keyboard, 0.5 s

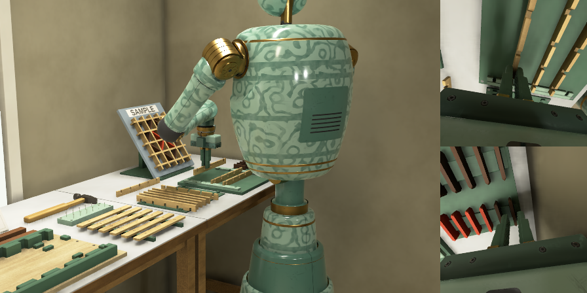R 229 523 2417, 5 100 8, 49 -9 86, 16. L -55 502 2146, -1 100 0, 87 0 -50, 6. Base. Camera 569, 0 20 98, 100 0 0

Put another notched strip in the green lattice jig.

L> d18 f22 w8 x6
